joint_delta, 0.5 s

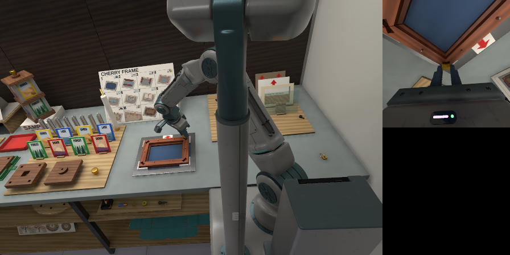R joints -35 34 15 102 -34 51 -66, 463 327 58, 22 -21 -95, 69 73 0, 19. Torso joints 445. Base. Camera -361 178 768, 77 10 -63, 3 -99 -13

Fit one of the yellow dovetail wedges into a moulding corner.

R500504498502497493503481
